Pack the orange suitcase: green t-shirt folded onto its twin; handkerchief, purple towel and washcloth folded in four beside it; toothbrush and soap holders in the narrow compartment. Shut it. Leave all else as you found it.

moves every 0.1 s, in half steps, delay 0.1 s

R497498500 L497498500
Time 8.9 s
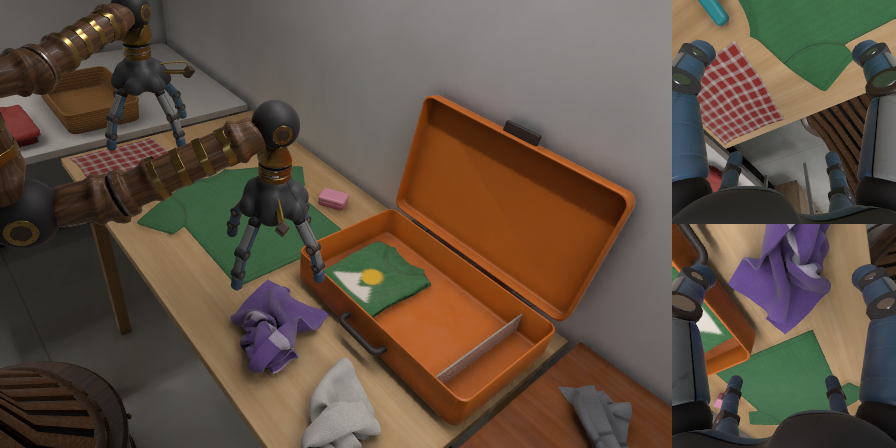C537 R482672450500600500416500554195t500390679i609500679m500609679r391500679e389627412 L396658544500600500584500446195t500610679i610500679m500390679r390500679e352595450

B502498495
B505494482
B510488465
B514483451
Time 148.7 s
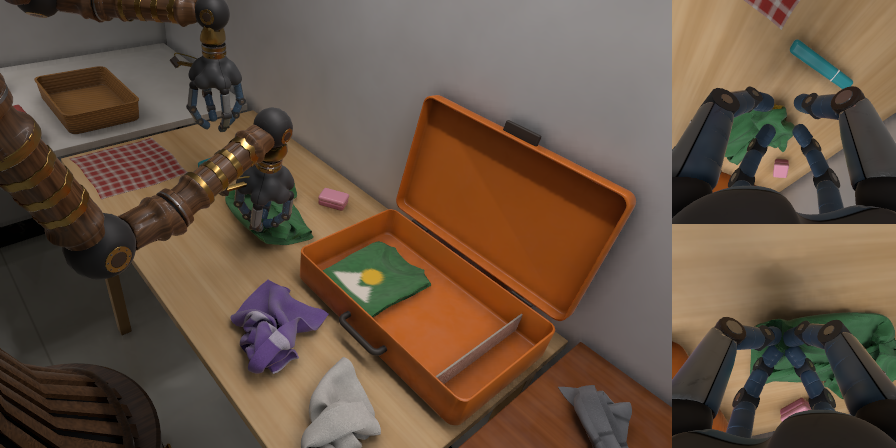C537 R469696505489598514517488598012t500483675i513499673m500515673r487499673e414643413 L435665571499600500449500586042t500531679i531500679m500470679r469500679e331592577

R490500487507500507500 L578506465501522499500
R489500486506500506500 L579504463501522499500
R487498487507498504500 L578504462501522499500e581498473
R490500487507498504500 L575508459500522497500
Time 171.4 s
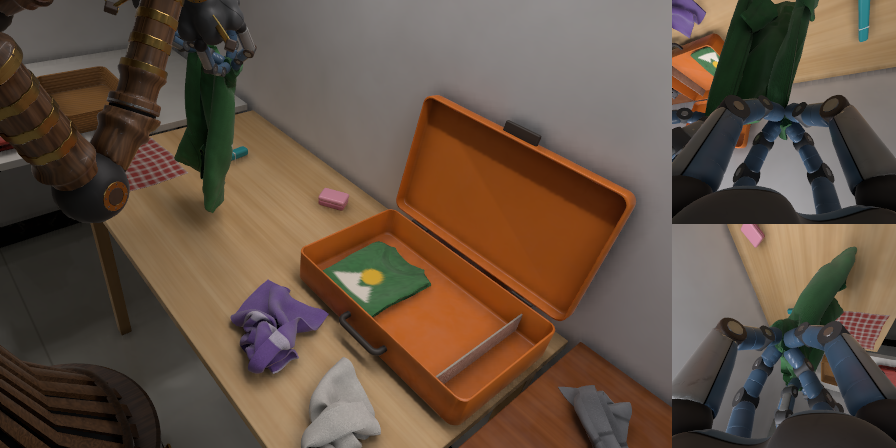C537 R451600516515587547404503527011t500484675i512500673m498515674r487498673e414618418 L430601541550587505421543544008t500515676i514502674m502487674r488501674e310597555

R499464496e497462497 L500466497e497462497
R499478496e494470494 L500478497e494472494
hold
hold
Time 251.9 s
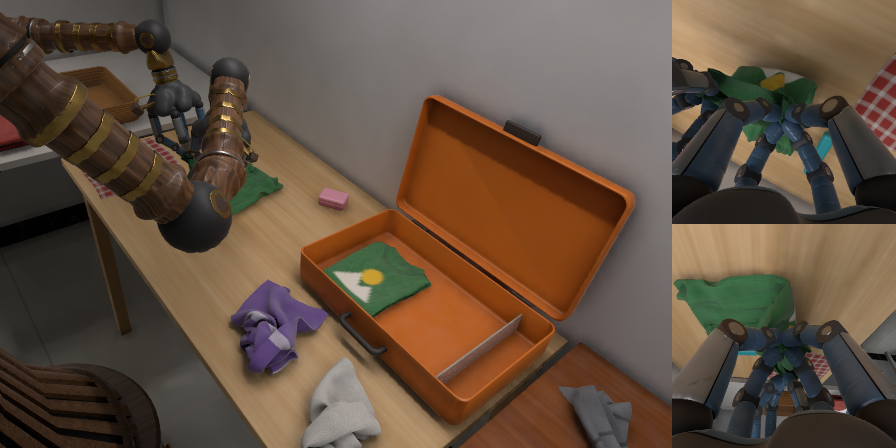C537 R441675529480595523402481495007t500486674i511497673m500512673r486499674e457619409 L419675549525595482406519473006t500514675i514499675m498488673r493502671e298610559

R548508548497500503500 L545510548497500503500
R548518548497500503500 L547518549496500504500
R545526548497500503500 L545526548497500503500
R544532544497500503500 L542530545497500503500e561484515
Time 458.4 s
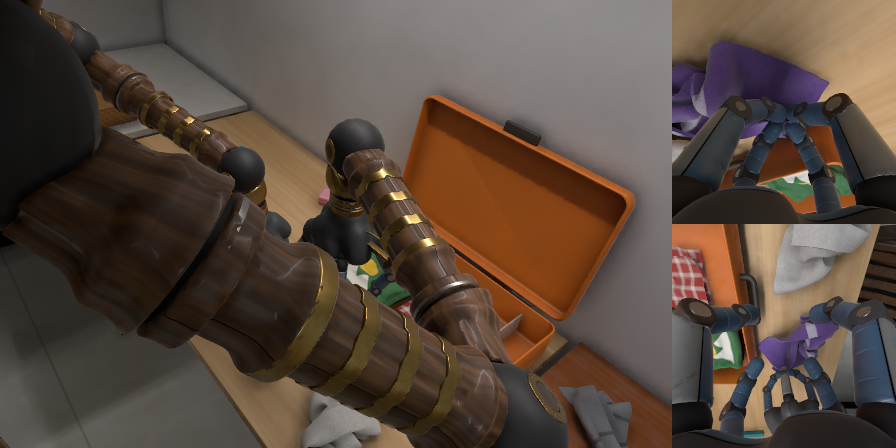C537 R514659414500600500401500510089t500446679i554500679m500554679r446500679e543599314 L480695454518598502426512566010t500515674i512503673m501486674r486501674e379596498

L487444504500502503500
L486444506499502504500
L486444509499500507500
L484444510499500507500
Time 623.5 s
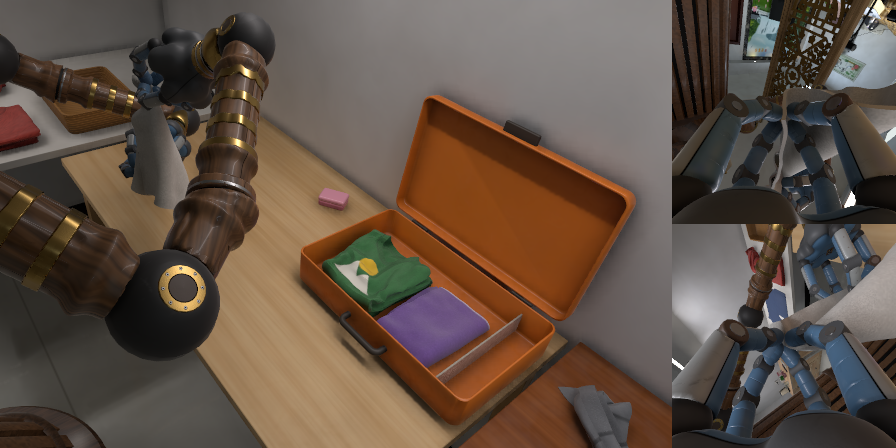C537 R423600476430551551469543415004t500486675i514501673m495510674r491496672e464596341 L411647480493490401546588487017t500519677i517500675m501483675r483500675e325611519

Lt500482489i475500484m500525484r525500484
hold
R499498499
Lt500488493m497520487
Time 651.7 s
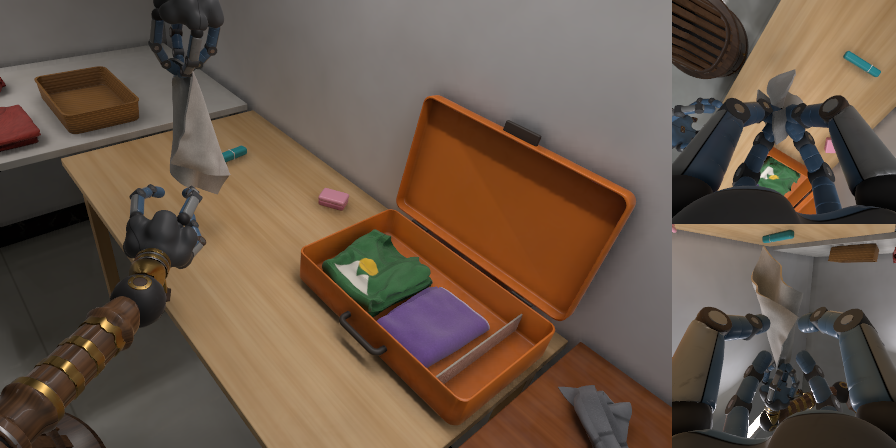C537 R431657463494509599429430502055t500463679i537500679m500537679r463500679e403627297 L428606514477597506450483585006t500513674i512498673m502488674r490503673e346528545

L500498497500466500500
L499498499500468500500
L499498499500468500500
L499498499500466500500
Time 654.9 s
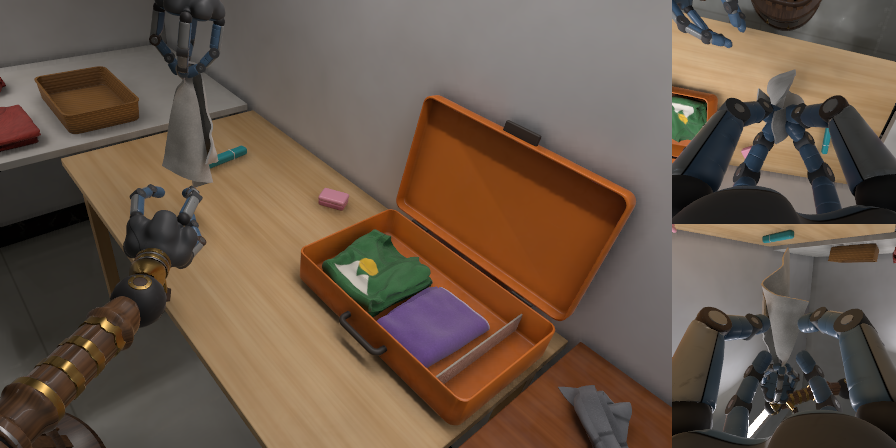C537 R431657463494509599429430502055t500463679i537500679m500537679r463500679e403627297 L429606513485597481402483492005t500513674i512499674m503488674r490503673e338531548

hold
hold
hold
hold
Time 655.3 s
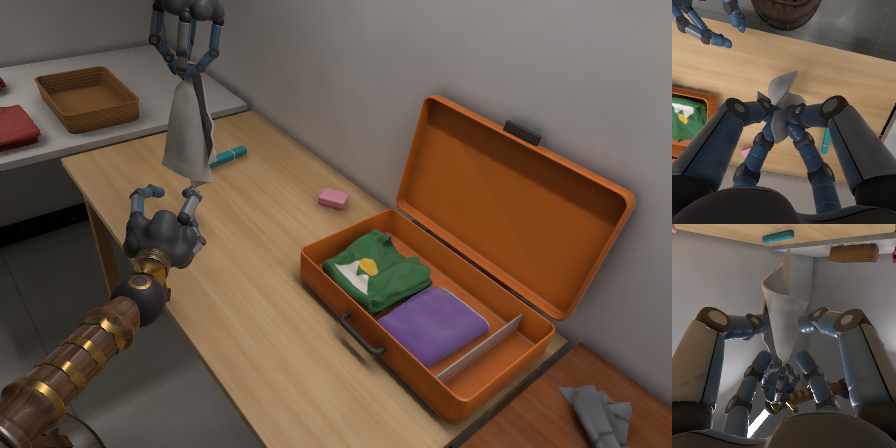C537 R431657463494509599429430502055t500463679i537500679m500537679r463500679e403627297 L429606513485597481402483492005t500513674i512499674m503488674r490503673e338531548

hold
hold
hold
hold
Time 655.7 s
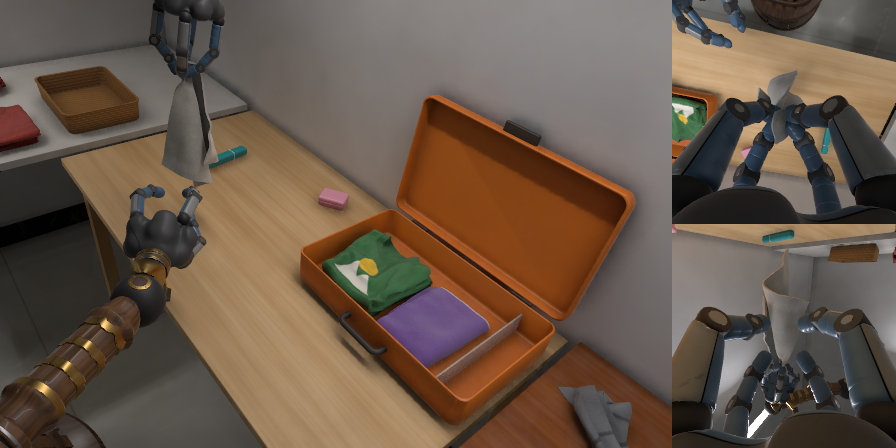C537 R431657463494509599429430502055t500463679i537500679m500537679r463500679e403627297 L429606513485597481402483492005t500513674i512499674m503488674r490503673e338531548

hold
hold
hold
hold
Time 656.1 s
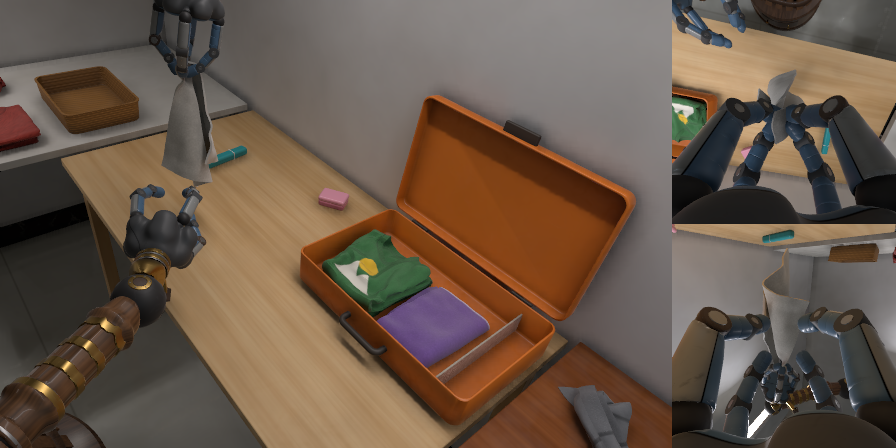C537 R431657463494509599429430502055t500463679i537500679m500537679r463500679e403627297 L429606513485597481402483492005t500513674i512499674m503488674r490503673e338531548

hold
hold
hold
hold
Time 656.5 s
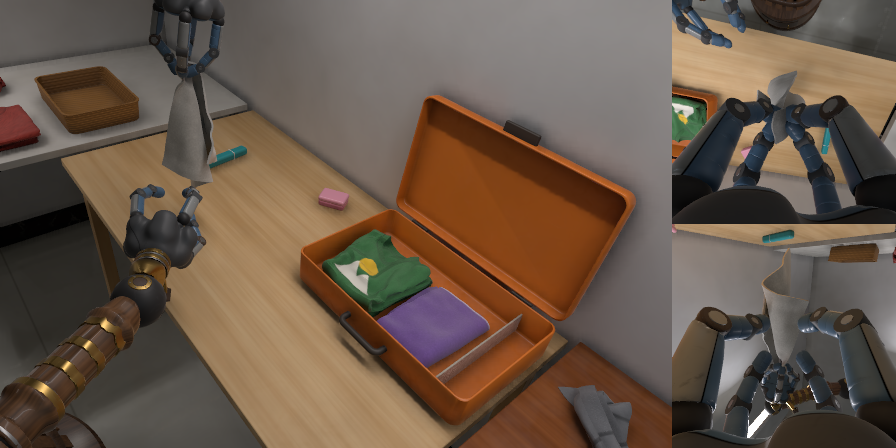C537 R431657463494509599429430502055t500463679i537500679m500537679r463500679e403627297 L429606513485597481402483492005t500513674i512499674m503488674r490503673e338531548

hold
hold
hold
hold
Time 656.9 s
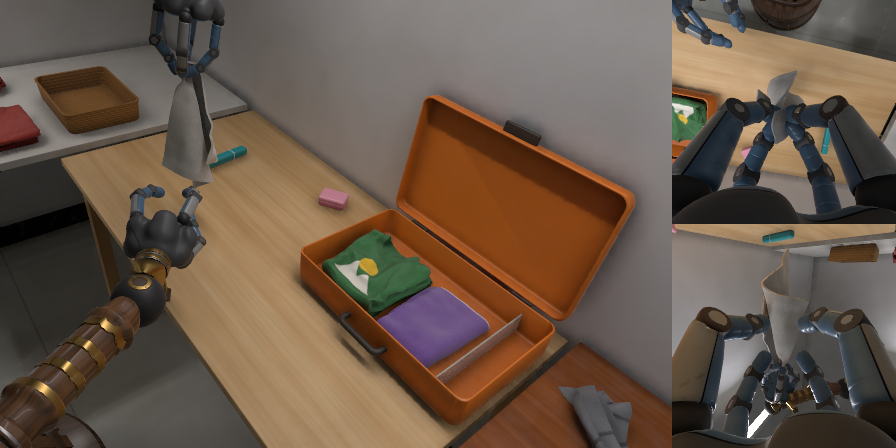C537 R431657463494509599429430502055t500463679i537500679m500537679r463500679e403627297 L429606513485597481402483492005t500513674i512499674m503488674r490503673e338531548

hold
hold
hold
R500498508t500505500i495500500m500495500r505500500
R503496517500502503500e520502517
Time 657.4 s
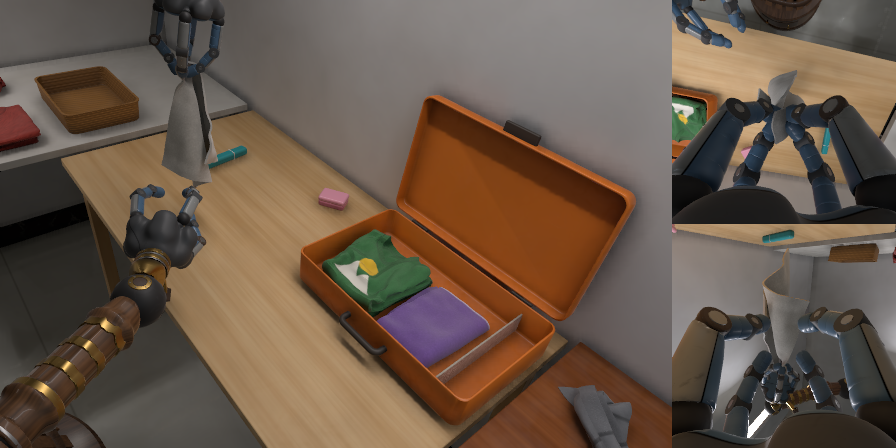C537 R431657463494509599429430502054t500463679i537500679m500537679r463500679e403627297 L429606513485597481402483492005t500513674i512499674m503488674r490503673e338531548

R504494527500504506500t500505500i495500500m500495500r505500500e525502523
R507492533501506507500t500503499i496500499m500496499r504500499e523506528
R509490540500506508500t500507497i490500496m500490496r510500496e521508535
R511488545500508508500t500501500i499500500m500499500r501500500e525508540
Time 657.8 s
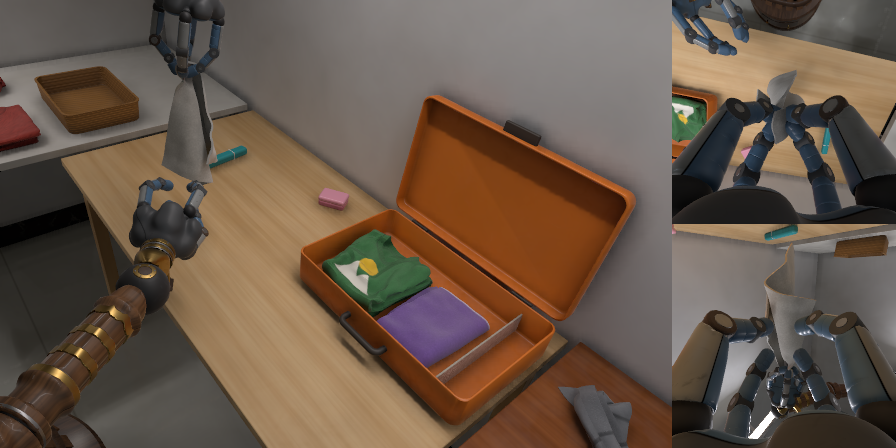C537 R433656470496508600433426503042t500469678i531500679m500531678r469500678e407628301 L429606513485597481402483492005t500513674i512499674m503488674r490503673e338531548

R509488548501508510500t500499501e527508541
R510490547501508510500e528508542
R510490547500510508500
R510490544500508508500 L499498499
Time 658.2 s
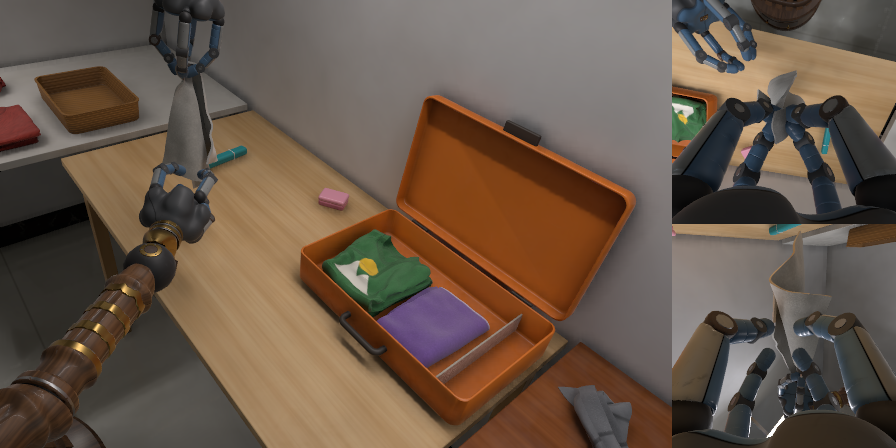C537 R436654481501507600439421506041t500470679i530500679m500530679r470500679e412630309 L429606513485597481402483492005t500513674i512499674m503488674r490503673e338531548

R509490540501508507500
R509490537501508507500
R506492528500506506500
R503494517499504504500
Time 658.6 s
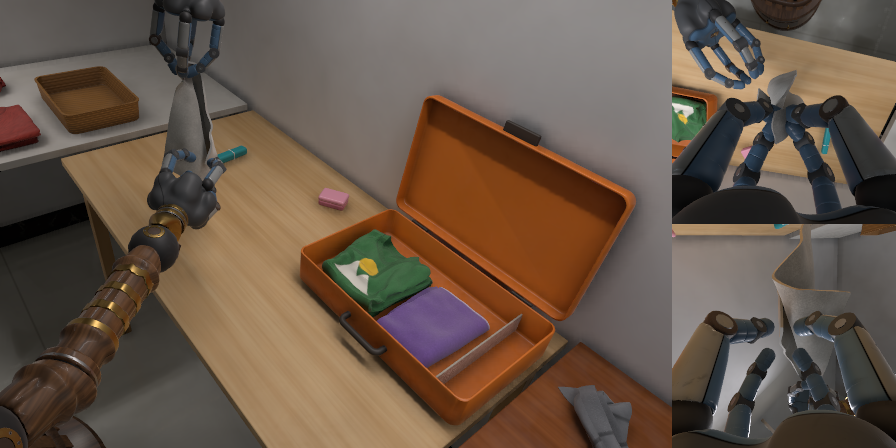C537 R439652490506507600444418509041t500470679i530500679m500530679r469500679e417631318 L429606513485597481402483492005t500513674i512499674m503488674r490503673e338531548

R501496507
hold
hold
hold
R499500504
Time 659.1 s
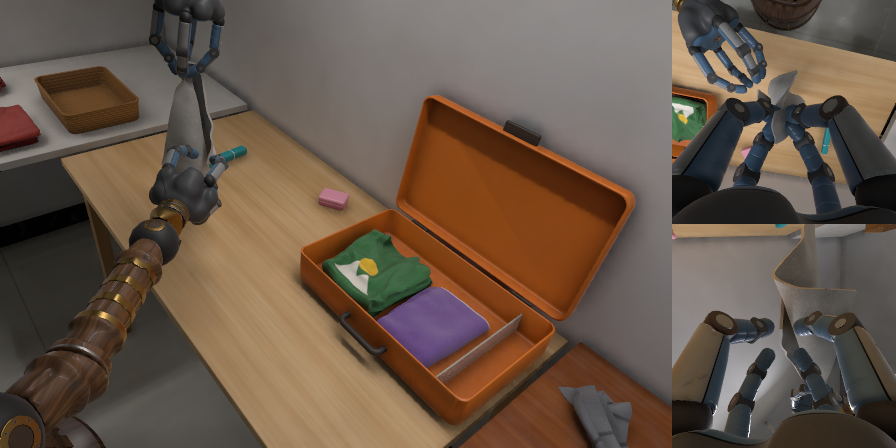C537 R439652492507507599445417510041t500470679i530500679m500530679r469500679e421630320 L429606513485597481402483492005t500513674i512499674m503488674r490503673e338531548

R500500511
R501500518
R501500524
R503500525
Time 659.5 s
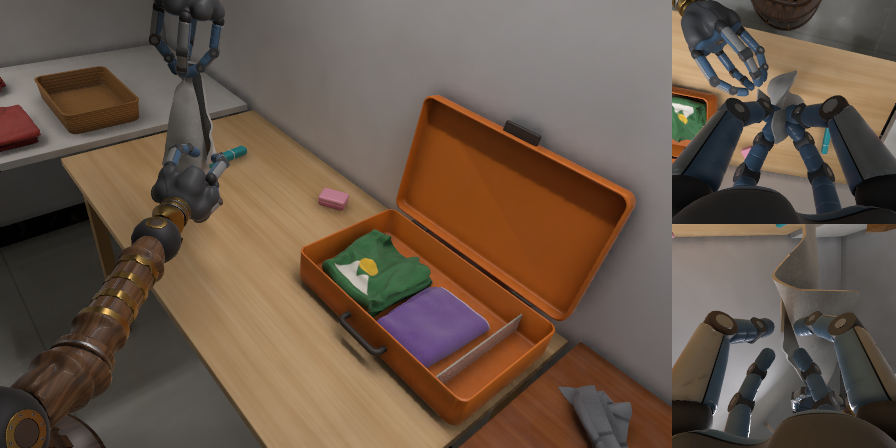C537 R440652495507507599445417510041t500470679i530500679m500530679r469500679e422630322 L429606513485597481402483492005t500513674i512499674m503488674r490503673e338531548

R501500524
R501500524
R500500525
R501500518
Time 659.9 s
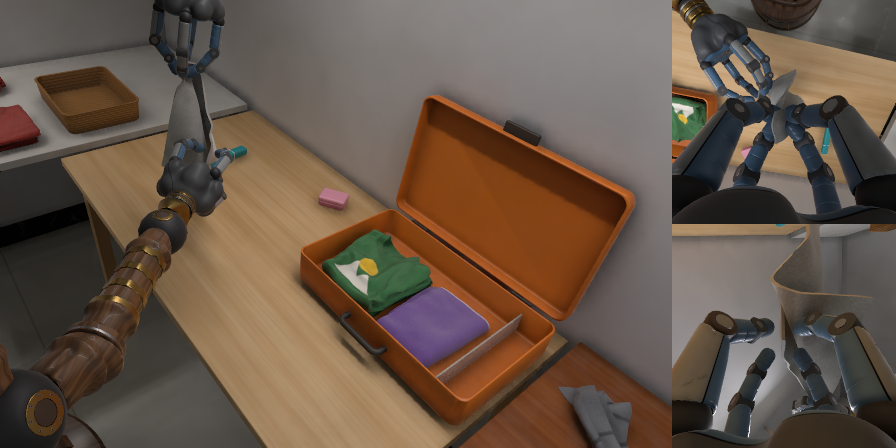C537 R441652501507507599445417510041t500470679i530500679m500530679r469500679e423630328 L429606513485597481402483492005t500513674i512499674m503488674r490503673e338531548

R500498511
R499498504
hold
hold
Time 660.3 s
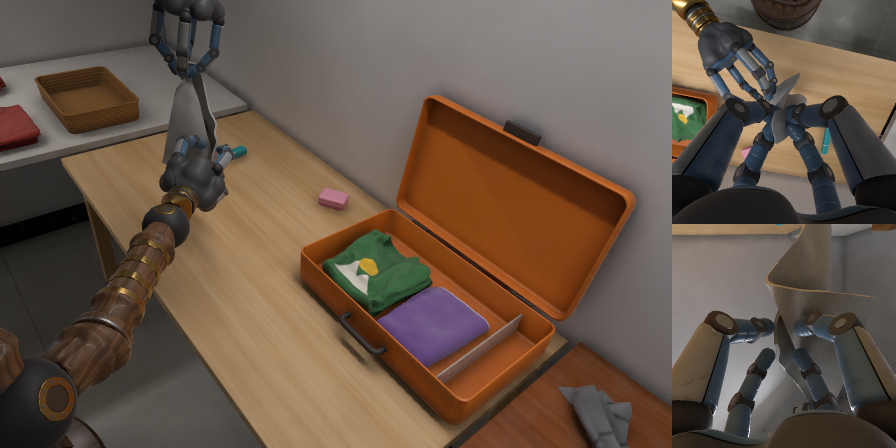C537 R441653505507507599445417510041t500470679i530500679m500530679r469500679e424631332 L429606513485597481402483492005t500513674i512499674m503488674r490503673e338531548

Rt500503500i498500500m500498500r502500500
Rt500503499i496500499m500496499r503500499
Rt500507496i489500495m500489495r511500495
Rt500501499i498500499m500499499r502500499
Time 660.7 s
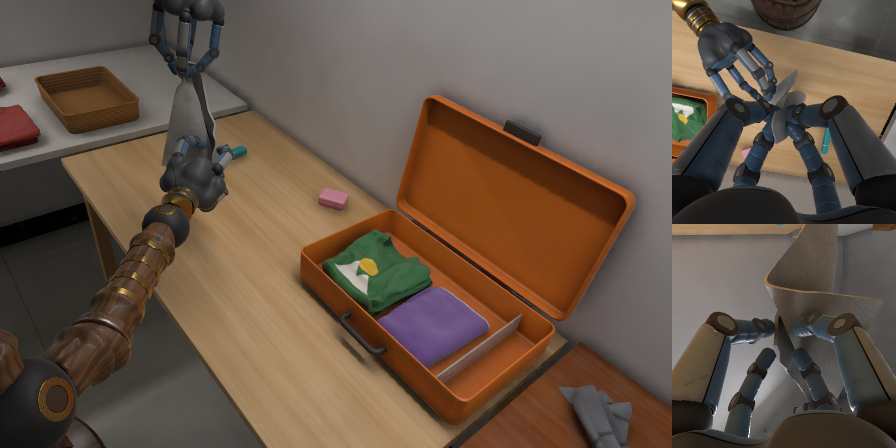C537 R441653504507507599445417510037t500472679i529500679m500529679r471500679e424631332 L429606513485597481402483492005t500513674i512499674m503488674r490503673e338531548

Rt500503500i496500499m500497499r504500499
Rt500505499i494500498m500494498r506500498
Rt500510495i486500493m500486493r513500493
Rt500499502i503500503m500502503r498500503
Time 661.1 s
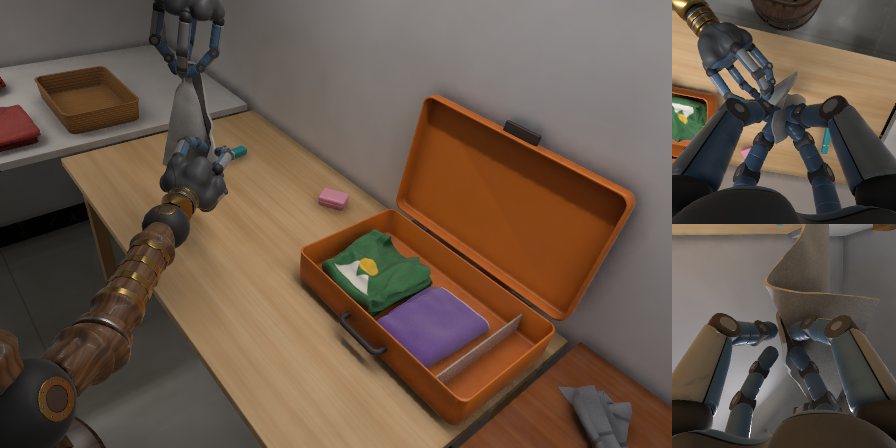C537 R441653504507507599445417510027t500477677i522500676m500523676r477500676e424631332 L429606513485597481402483492005t500513674i512499674m503488674r490503673e338531548

Rt500498501i501500501m500502501r498500501
Rt500503499i495500498m500496498r505500498
Rt500510495i487500493m500488493r513500493
Rt500497503i505500504m500506504r494500504
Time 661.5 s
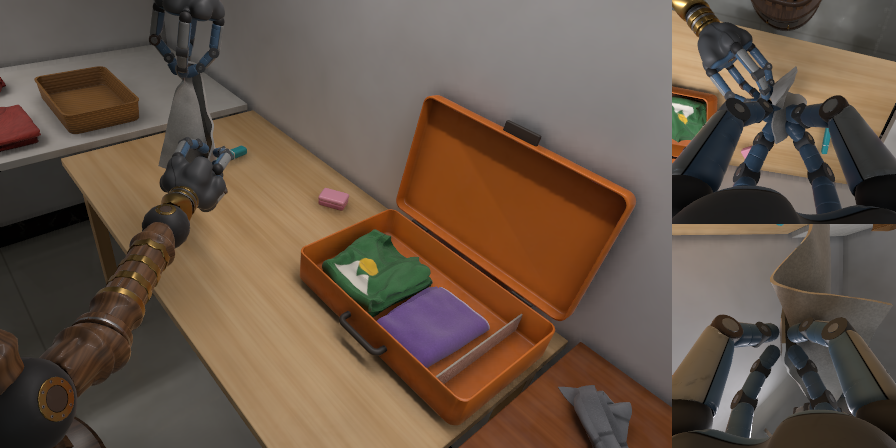C537 R441653504507507599445417510020t500479676i518500675m500519675r481500675e424631332 L429606513485597481402483492005t500513674i512499674m503488674r490503673e338531548

Rt500495503i506500504m499507504r493501504
Rt500504499i493499497m499494498r506501498
Rt500516491i477500486m500478487r523500487
Rt500518489i474500483m500474484r526500483
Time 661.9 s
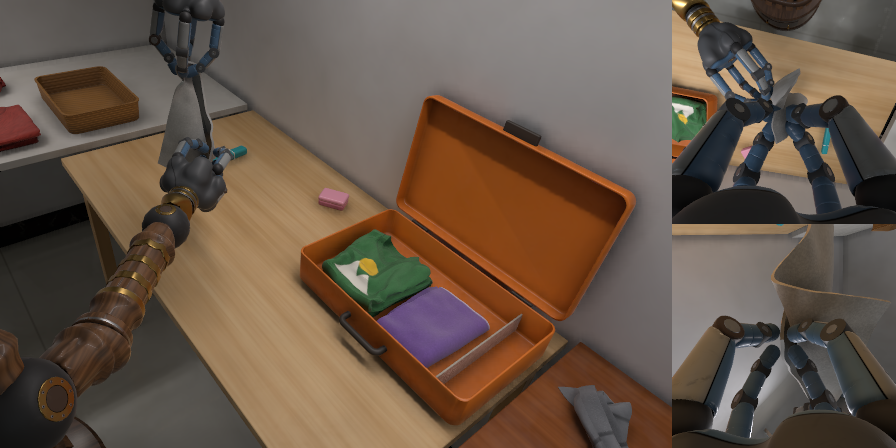C537 R441653504507507599445417510019t500480677i517500676m500519676r481500676e424631332 L429606513485597481402483492005t500513674i512499674m503488674r490503673e338531548

Rt500514492r521501486
R499498499
hold
Ri479498486m498481487
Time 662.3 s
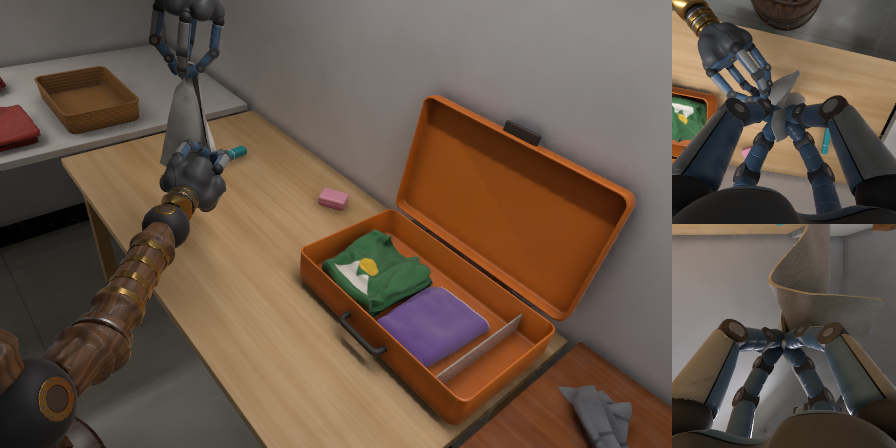C537 R441653504507507599445417510005t500487674i511502673m502512672r489497672e424631332 L429606513485597481402483492005t500513674i512499674m503488674r490503673e338531548

hold
Rt500513492
Rm498480487
hold
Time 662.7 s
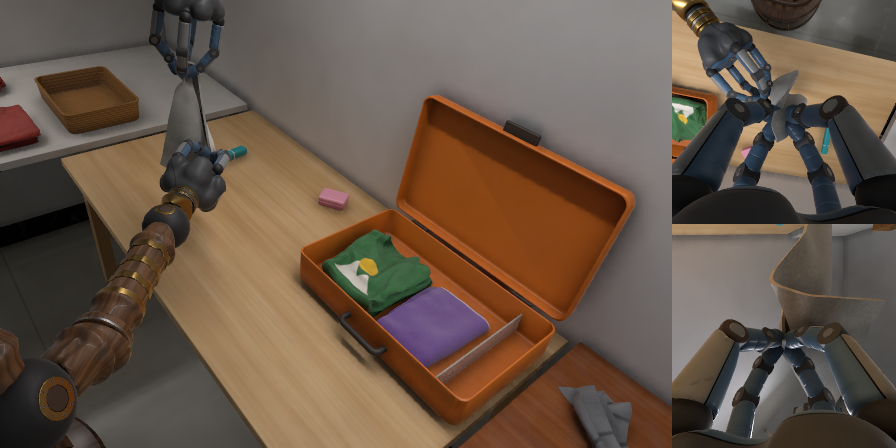C537 R441653505507507599445417510005t500487674i511502673m502512672r489497672e424631332 L429606513485597481402483492005t500513674i512499674m503488674r490503673e338531548

hold
hold
hold
hold
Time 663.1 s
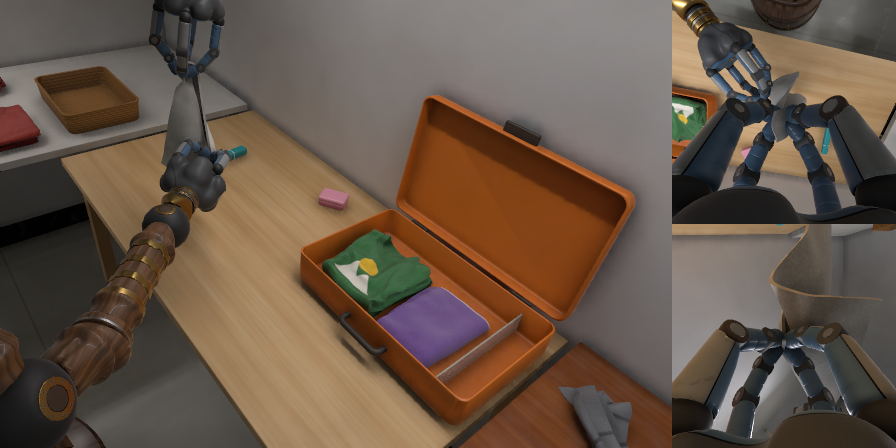C537 R441653505507507599445417510005t500487674i511502673m502512673r489497672e424631332 L429606513485597481402483492005t500513674i512499674m503488674r490503673e338531548

hold
hold
hold
hold
R499496493497498497500 L493500499501506496500
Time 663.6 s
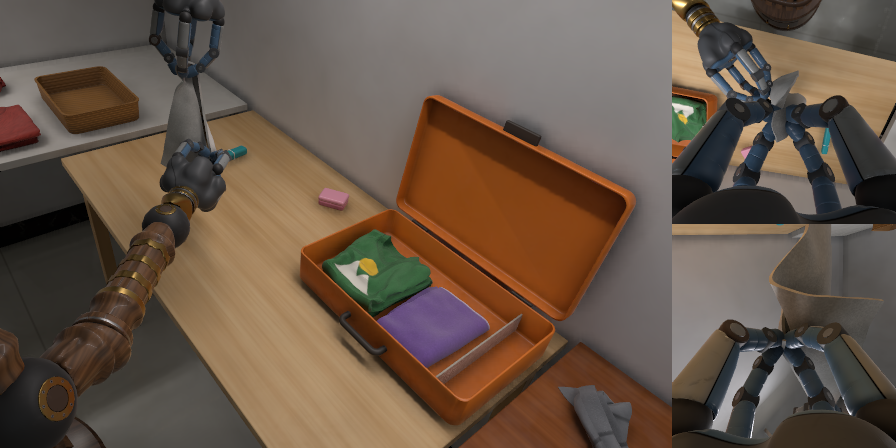C537 R441653505507507599445417510005t500487674i511502673m502512673r489497672e424631332 L429606513485597481402483492005t500513674i512499674m503488674r490503673e338531548

R500494486493494496500 L487500499501514493500
R499492484492492494500 L484500501503516492500
R500492483490492493500 L484502501501518490500
R500492483490490493500 L483502500501520490500
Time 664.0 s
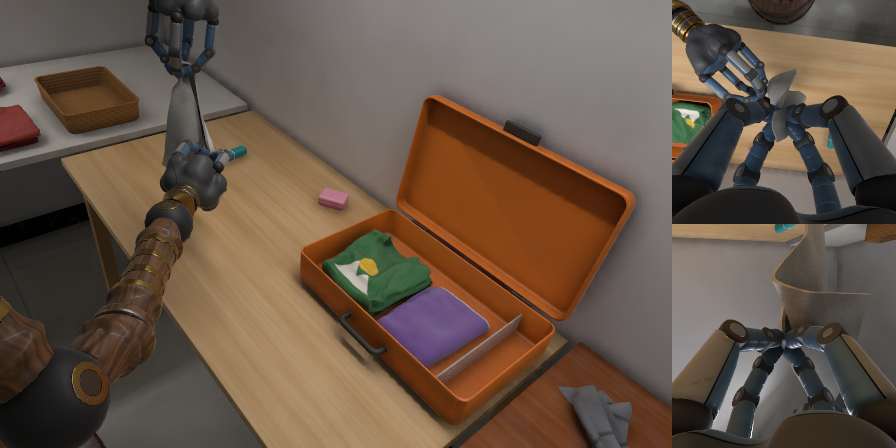C537 R441652502504512599442420512005t500487674i511502673m501512673r489497672e435623330 L427607513488598484401488502005t500513674i512498674m503488674r490503673e335531549

R500492483489490494500r519503488e576432506 L483502500501522490500i478502485
R500490483487490493500e578424510 L482504501501522490500
R499490482486490492500i478498486 L482506501501522487500
R500490480486490492500r519503487 L480506500501524487500
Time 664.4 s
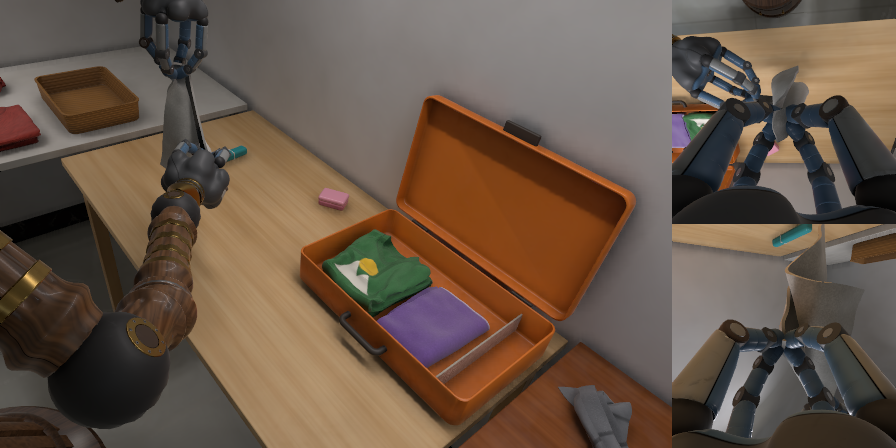C537 R441651498498521598437424515005t500487674i511502673m502512673r489497673e453608330 L424608514493599486402496519005t500513674i512498674m502488674r490503673e328532551

R500490480486488492500t500514491 L480508500501526487500
R500490480486488492500i478499485m498479486r520503487 L482510499501526487500
R499488479486488492500 L482510499501526487500
R499490479486488492500 L480512500503526486500e466512506
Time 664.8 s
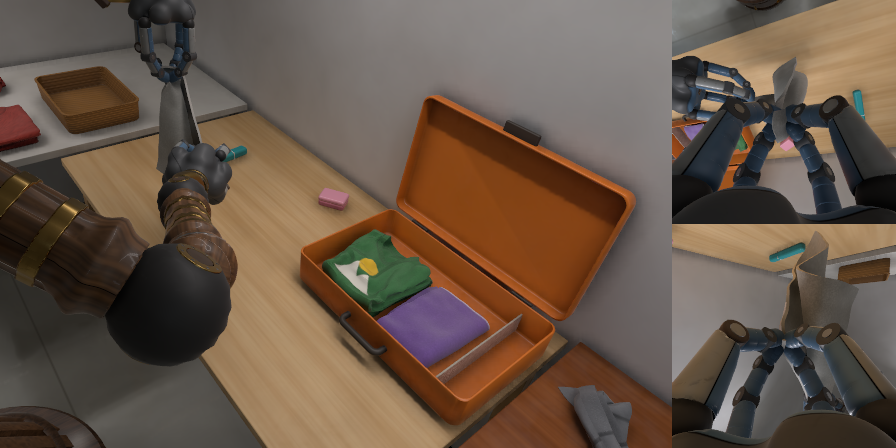C537 R441649494491532594430430517005t500487675i511501674m502512673r489496673e468588333 L420611514501599488408505538005t500513674i512498674m502488674r490503673e320536553

R500490480484488490500 L480514500503526486500e463512506
R499490479484486490500 L480514497503528486500
R499488479484486490500 L482516499501528487500
R500488477484488490500e531390551 L482516499501528487500
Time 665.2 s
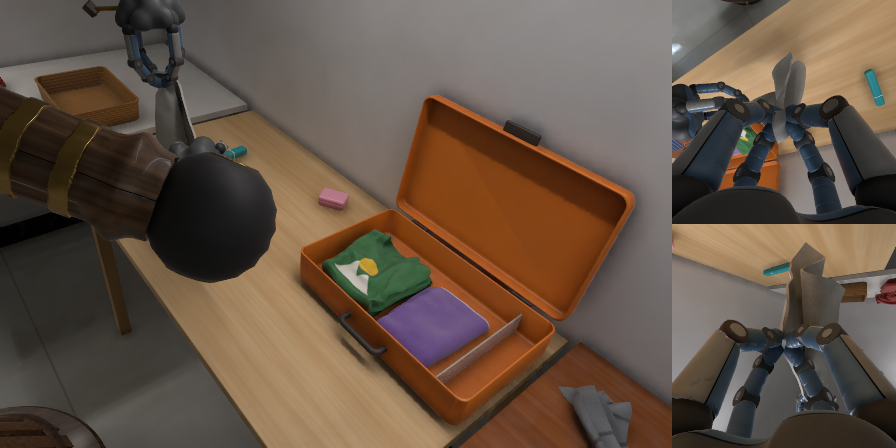C537 R441648489485543589424437518005t500487675i511501674m502512673r490496673e478567340 L416614514509599489419514557005t500513674i512498674m502488674r490503673e312539555

R500488477484488490500e523394557 L482518499503528486500
R499488479482486490500 L483518497501530484500
R499488479482486490500 L483518497501530484500
R499490479484488490500 L483520494503528486500e465524499
